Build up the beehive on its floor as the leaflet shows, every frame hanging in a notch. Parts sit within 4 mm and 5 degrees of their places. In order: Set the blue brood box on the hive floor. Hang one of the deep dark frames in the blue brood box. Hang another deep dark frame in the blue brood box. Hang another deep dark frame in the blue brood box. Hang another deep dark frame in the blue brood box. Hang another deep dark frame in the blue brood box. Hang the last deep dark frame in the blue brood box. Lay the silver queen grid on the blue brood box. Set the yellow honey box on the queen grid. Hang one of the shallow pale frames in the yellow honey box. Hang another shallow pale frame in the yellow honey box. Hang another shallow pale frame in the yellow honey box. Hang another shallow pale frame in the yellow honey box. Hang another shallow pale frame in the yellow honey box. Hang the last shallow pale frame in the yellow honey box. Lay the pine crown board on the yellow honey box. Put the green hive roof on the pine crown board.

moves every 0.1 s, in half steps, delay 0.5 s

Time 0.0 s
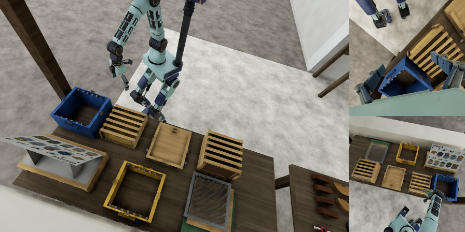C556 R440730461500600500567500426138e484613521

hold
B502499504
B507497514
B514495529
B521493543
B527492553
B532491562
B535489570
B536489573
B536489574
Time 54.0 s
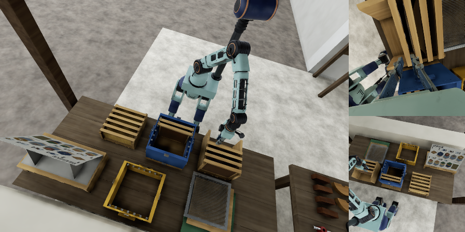C556 R614748371500600499471499404025e604627443

hold
hold
R500514500500502500508
R500528500
R498538500
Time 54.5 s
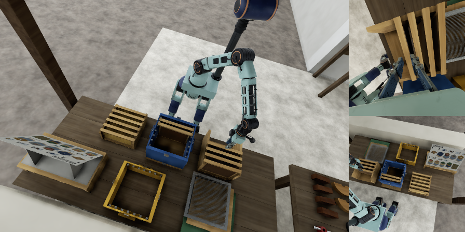C556 R629751367500600499472500404025e610633439

R498538500
R500536500
R500528500
R498516500
hold
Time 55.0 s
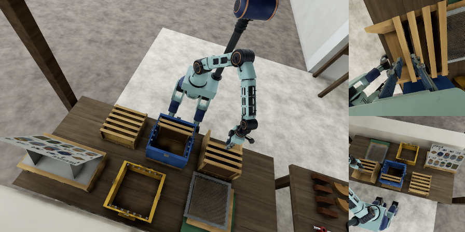C556 R629754367500600499471500404033e611634438

R500500500
hold
R500500500500500500467
hold
R500500500
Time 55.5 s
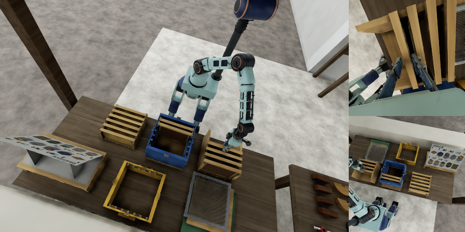C556 R629762367500600499471500404033e612637434

hold
hold
hold
R500498500
R500482500
R500462500
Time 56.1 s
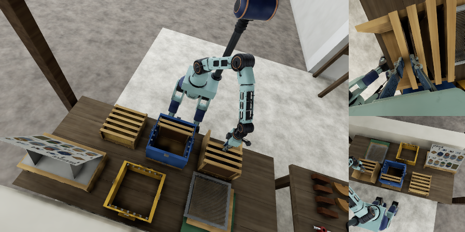C556 R628762367500600499471499404021e612637434

R500432500
R500410500
R500396500
R500392500
R498390500
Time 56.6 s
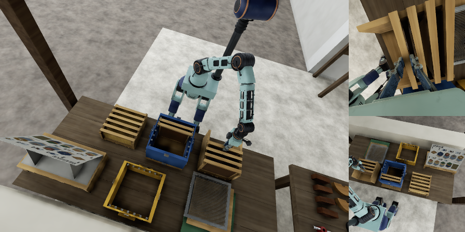C556 R629759367500600499471499404021e612637435

R492392502
R470400505
R446412510
R425432515
R409450518
